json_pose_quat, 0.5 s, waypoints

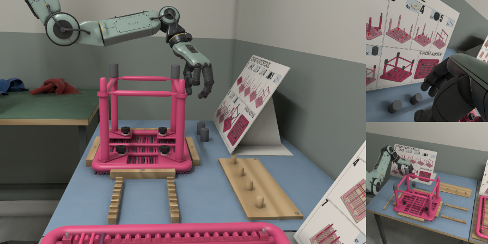R 695 87 154, -1 0 -100, 73 -68 -1, 40, tips 19 27 149, 31 86 150, 8 86 150, -13 49 80. Base. Camera 633 -1097 372, 2 96 -27, 100 -1 3
{"arm": {"position": [0.695, 0.087, 0.154], "rotation": [0.003, -0.916, -0.401, 0.004], "gripper": 0.040, "thumb": [0.019, 0.027, 0.149], "index": [0.031, 0.086, 0.150], "middle": [0.008, 0.086, 0.150], "ring": [-0.013, 0.049, 0.080]}, "base": [0.000, 0.000, 0.000]}

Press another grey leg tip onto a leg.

{"arm": {"position": [0.711, 0.097, 0.079], "rotation": [-0.001, -0.929, -0.370, 0.001], "index": [0.031, 0.085, 0.150], "ring": [-0.013, 0.048, 0.079]}}
